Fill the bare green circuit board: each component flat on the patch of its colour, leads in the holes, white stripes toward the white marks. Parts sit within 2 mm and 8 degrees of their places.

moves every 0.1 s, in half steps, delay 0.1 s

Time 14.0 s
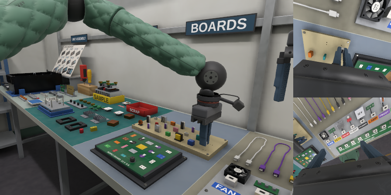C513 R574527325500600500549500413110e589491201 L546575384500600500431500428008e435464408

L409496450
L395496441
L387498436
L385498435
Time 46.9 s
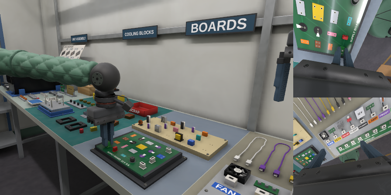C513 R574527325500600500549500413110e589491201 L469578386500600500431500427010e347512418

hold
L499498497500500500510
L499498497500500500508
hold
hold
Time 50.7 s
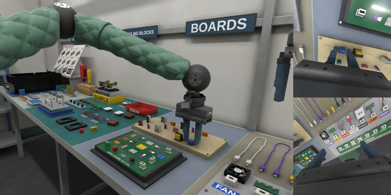C513 R574527325500600500549500413110e589491201 L539579393500600500428500569030e422477418

hold
hold
L498496499500500500470
hold
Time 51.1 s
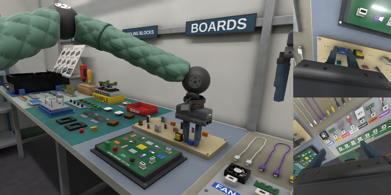C513 R574527325500600500549500413110e589491201 L538580393500600500428500569030e423478418

L499496497
hold
hold
hold
L499488497
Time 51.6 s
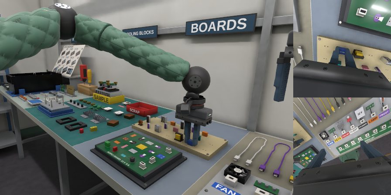C513 R574527325500600500549500413110e589491201 L538580393500600500428500569019e423478418

L499478497
L497462497500494500500
L494456494500482500500
L487462487500456500500
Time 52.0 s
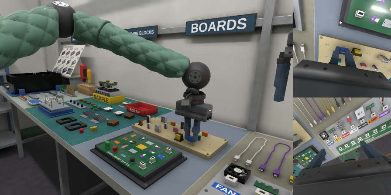C513 R574527325500600500549500413110e589491201 L538575393500600500426500567019e421476418

L479480480502432501500
L472492476502412501500
L469496473500400500500
L467496474500396500500e497480490
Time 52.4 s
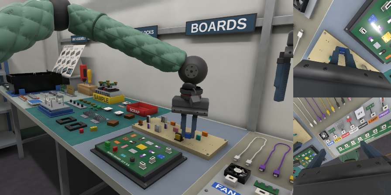C513 R574527325500600500549500413110e589491201 L534572390500600500402500521019e419471416

L467496474500396500500
L467496472499396502500
L467496472499396502500
L467498472500396500500
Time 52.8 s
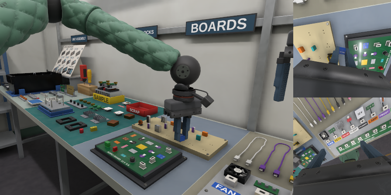C513 R574527325500600500549500413110e589491201 L527572384500600500414500449019e415464413

L467496472500396500500
L469496473500394500500
L469496473500396500500
L467496472500398500500
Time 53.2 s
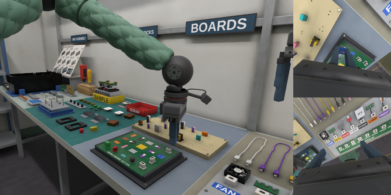C513 R574527325500600500549500413110e589491201 L521572379500600500471500404019e413456409

L467496472499396502500
L467498472499396502500
L470500475500402500500
L475508479500420500500e510496497
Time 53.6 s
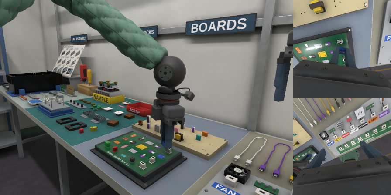C513 R574527325500600500549500413110e589491201 L514572374500600500543500410019e413446402

L482512485500442500500e500534525
L490514492500468500500e500550536
L495512496e505542529
L499506496500498500500e509534522
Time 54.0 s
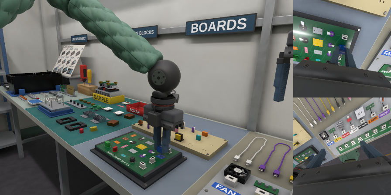C513 R574527325500600500549500413110e589491201 L511575372500600500572500431019e411448403

Le508530520
hold
hold
hold
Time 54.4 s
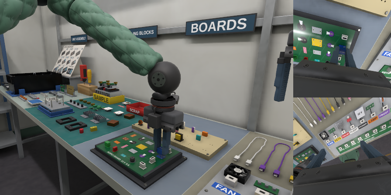C513 R574527325500600500549500413110e589491201 L511576371500600500572500431019e410452407

hold
hold
L498498499
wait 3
L499500497
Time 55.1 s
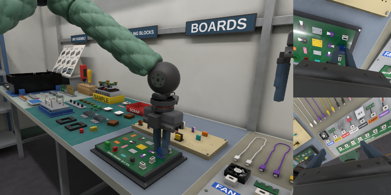C513 R574527325500600500549500413110e589491201 L511576372500600500572500431019e410453407

L499504496
L499508497
L501508498
L501506498
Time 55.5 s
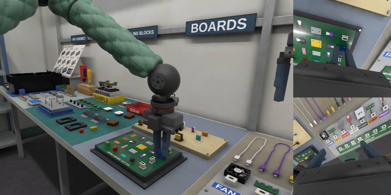C513 R574527325500600500549500413110e589491201 L511577371500600500572500431019e411453407

L499508497
hold
hold
hold
L499510497e513524513
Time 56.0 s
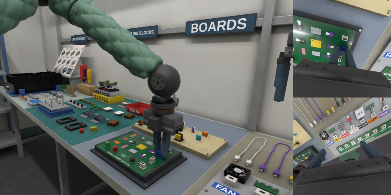C513 R574527325500600500549500413110e589491201 L511578371500600500572500431019e411453407

L499516497e510536520
L499518497e509540522
L499516497e510536520
hold
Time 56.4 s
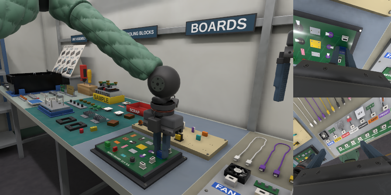C513 R574527325500600500549500413110e589491201 L511578371500600500572500431019e410457409

hold
hold
L499508497
L499500497
L499498497
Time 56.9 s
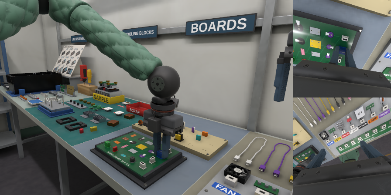C513 R574527325500600500549500413110e589491201 L511578371500600500572500431019e410459411

L499498497500500500510
L499498497500500500508
hold
hold
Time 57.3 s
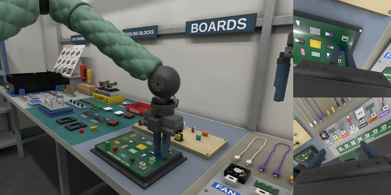C513 R574527325500600500549500413110e589491201 L511579371500600500572500431027e409459410

hold
L499488497
L501478498
L507468504501506498500
